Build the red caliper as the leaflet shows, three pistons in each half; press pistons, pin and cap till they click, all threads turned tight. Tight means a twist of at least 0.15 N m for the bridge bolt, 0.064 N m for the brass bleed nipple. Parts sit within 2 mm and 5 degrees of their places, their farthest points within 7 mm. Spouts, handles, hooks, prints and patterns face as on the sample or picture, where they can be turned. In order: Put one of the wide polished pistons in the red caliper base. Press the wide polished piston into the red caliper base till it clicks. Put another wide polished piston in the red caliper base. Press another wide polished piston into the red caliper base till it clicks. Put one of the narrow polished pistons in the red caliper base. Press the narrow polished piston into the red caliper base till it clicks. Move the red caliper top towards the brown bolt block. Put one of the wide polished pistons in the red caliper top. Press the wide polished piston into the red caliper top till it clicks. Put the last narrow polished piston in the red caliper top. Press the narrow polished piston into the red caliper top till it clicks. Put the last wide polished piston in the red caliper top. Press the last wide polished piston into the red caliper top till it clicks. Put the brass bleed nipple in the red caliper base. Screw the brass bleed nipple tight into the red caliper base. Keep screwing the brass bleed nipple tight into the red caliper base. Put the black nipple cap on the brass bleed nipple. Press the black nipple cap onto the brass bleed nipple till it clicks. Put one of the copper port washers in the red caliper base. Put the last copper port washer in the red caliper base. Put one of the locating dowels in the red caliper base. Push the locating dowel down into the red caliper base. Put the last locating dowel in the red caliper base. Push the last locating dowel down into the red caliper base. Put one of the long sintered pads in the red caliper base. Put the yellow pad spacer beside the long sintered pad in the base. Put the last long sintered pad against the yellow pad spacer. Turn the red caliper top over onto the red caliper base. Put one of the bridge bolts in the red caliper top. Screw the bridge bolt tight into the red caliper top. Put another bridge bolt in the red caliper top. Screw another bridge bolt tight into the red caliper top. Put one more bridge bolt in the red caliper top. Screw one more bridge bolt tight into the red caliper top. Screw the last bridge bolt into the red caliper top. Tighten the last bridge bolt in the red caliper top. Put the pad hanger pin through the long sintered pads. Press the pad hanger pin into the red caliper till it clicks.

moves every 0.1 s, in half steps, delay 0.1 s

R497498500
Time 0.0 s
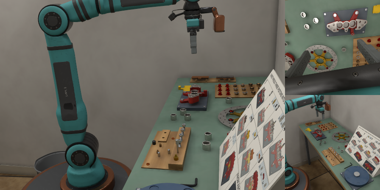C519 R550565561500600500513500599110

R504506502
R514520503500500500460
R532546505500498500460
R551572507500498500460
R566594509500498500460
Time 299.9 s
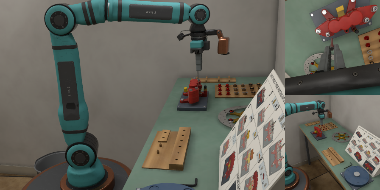C519 R558588569500600499533501594008

R512534538503488500500
R503528511
hold
R499504499
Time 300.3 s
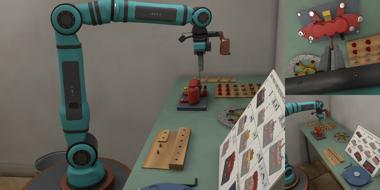C519 R560593576500600500526500597008

hold
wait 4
R497498497
hold
hold
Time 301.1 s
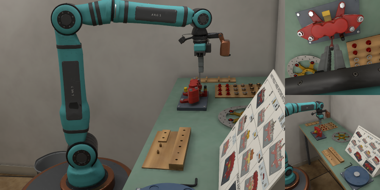C519 R560593576500600500526500597008

hold
hold
R499500499
R499506499
R497514500501500499500
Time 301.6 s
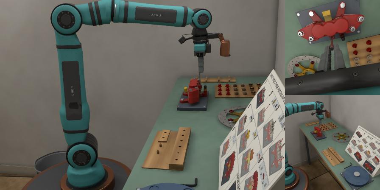C519 R560594576500600500526500597008

R497520500
R497526500
R499530499
R499534499
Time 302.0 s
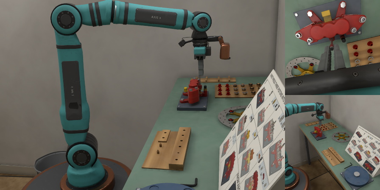C519 R560598576500600501526499597008

R499536499
R497536500
R497538500
R497536500
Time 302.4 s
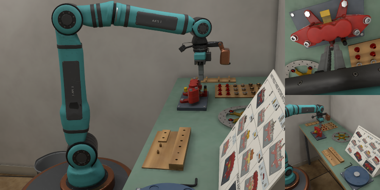C519 R560604576501600501526499597008

R497534500
R499524499
hold
hold
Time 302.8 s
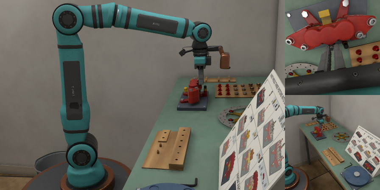C519 R560607576500600501526499597008

hold
hold
R499502499
R499498499500500500510
R499498499500500500509
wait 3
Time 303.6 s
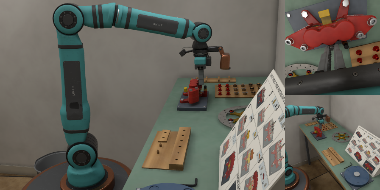C519 R560608576500600501526499597012

hold
hold
R497490500
R499482499
R499474499
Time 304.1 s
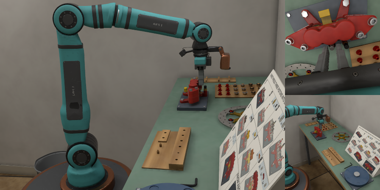C519 R560607576500600501526499597017

R499474499
R497482500
R497490500500500500483
R493496501499500501500
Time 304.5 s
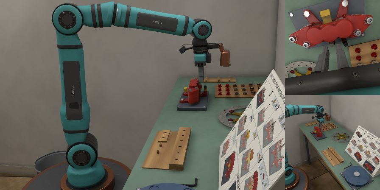C519 R560604576500600501526499597015

R491498503497500500500
R491504503
R494510500
R496518498
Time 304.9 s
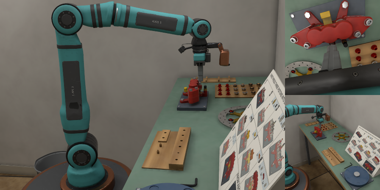C519 R559604576500600500526500597000

R499522499
R499524499
R499530499
hold
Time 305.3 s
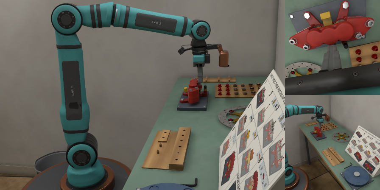C519 R559605576501600500526500597000

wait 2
R499518499
R499504499
R497472500
R493440498
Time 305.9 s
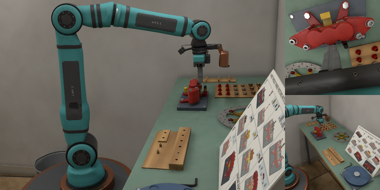C519 R559605576500600500526500597000

R470410495
R446402493500500500540
R429410490500500500540
R429422490500500500540
